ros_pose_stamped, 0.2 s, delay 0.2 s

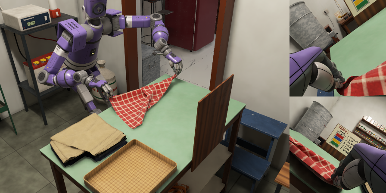R 484 -252 861, 60 13 -79, 77 15 62, 0, tips 12 45 123, 22 50 126, 4 60 124, -12 49 122. L 650 207 881, 26 0 -97, -97 0 -26, 0, tips 14 -44 124, 22 -51 126, 6 -50 127, -12 -47 122. Base. Camera 1591 -1178 1766, -56 63 -54, 75 66 -2
right_pose: {position: {x: 0.4845, y: -0.2522, z: 0.8611}, orientation: {x: 0.599, y: 0.732, z: 0.254, w: 0.204}}
right_gripper: {position: 0.0000}
right_thumb: {thumb_x: 0.0124, thumb_y: 0.0447, thumb_z: 0.1234}
right_index: {index_x: 0.0216, index_y: 0.0504, index_z: 0.1257}
right_middle: {middle_x: 0.0036, middle_y: 0.0596, middle_z: 0.1243}
right_ring: {ring_x: -0.0124, ring_y: 0.0488, ring_z: 0.1217}
left_pose: {position: {x: 0.6496, y: 0.2067, z: 0.8813}, orientation: {x: -0.700, y: 0.702, z: -0.091, w: 0.094}}
left_gripper: {position: 0.0000}
left_thumb: {thumb_x: 0.0144, thumb_y: -0.0445, thumb_z: 0.1242}
left_index: {index_x: 0.0223, index_y: -0.0508, index_z: 0.1256}
left_middle: {middle_x: 0.0062, middle_y: -0.0504, middle_z: 0.1268}
left_ring: {ring_x: -0.0124, ring_y: -0.0468, ring_z: 0.1216}
base: {forward: 0.0000, left: 0.0000, turn_left: 0.000}

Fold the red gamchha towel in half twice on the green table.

right_pose: {position: {x: 0.4961, y: -0.2617, z: 0.9118}, orientation: {x: 0.630, y: 0.737, z: 0.190, w: 0.156}}
right_thumb: {thumb_x: 0.0194, thumb_y: 0.0770, thumb_z: 0.1054}
right_index: {index_x: 0.0183, index_y: 0.0272, index_z: 0.1142}
right_middle: {middle_x: 0.0043, middle_y: 0.0510, middle_z: 0.1205}
right_ring: {ring_x: -0.0124, ring_y: 0.0485, ring_z: 0.1217}
left_pose: {position: {x: 0.6286, y: 0.2064, z: 0.9248}, orientation: {x: -0.702, y: 0.703, z: -0.078, w: 0.082}}
left_thumb: {thumb_x: 0.0199, thumb_y: -0.0785, thumb_z: 0.1053}
left_index: {index_x: 0.0185, index_y: -0.0299, index_z: 0.1150}
left_middle: {middle_x: 0.0049, middle_y: -0.0370, middle_z: 0.1195}
left_ring: {ring_x: -0.0124, ring_y: -0.0464, ring_z: 0.1220}
